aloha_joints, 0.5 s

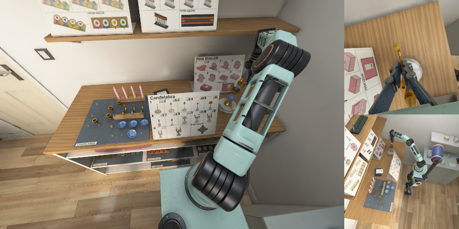R joints 42 54 16 50 -27 70 64, 564 -456 232, -1 -26 -96, -100 0 1, 7. Torso joints 437. Base. Head -7 53. Camera -5 126 715, 60 -7 -80, -11 -99 0
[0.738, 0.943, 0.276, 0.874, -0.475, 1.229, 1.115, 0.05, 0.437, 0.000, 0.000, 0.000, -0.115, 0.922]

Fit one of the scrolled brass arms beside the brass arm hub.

[0.723, 0.903, 0.270, 0.961, -0.476, 1.191, 1.153, 0.00, 0.437, 0.000, 0.000, 0.000, -0.115, 0.922]
